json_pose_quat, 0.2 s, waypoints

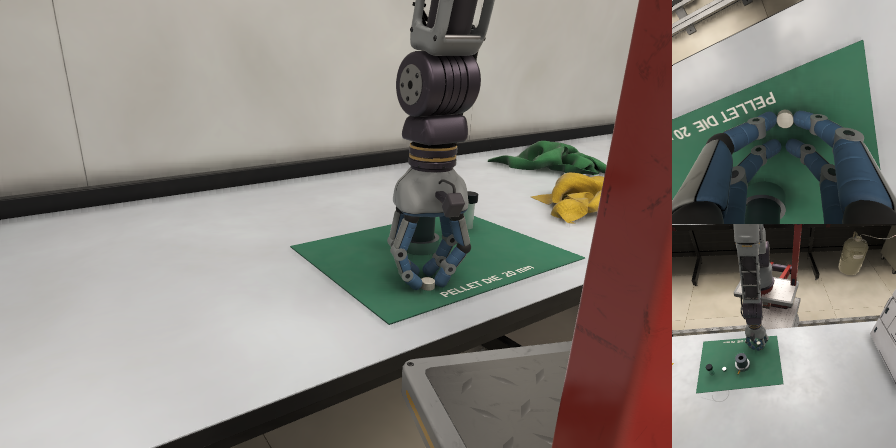R 671 96 16, 0 0 -100, 0 100 0, 17, tips 18 -15 147, 18 18 147, -18 9 147, -18 -12 147. Base. Camera 113 318 298, 93 -16 -34, -17 -99 0
{"arm": {"position": [0.671, 0.096, 0.016], "rotation": [0.002, 0.000, 1.000, -0.001], "gripper": 0.017, "thumb": [0.018, -0.015, 0.147], "index": [0.018, 0.018, 0.147], "middle": [-0.018, 0.009, 0.147], "ring": [-0.018, -0.012, 0.147]}, "base": [0.000, 0.000, 0.000]}

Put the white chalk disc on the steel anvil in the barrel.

{"arm": {"gripper": 0.018, "thumb": [0.018, -0.015, 0.146], "index": [0.018, 0.019, 0.147], "middle": [-0.018, 0.005, 0.147], "ring": [-0.018, -0.006, 0.147]}}
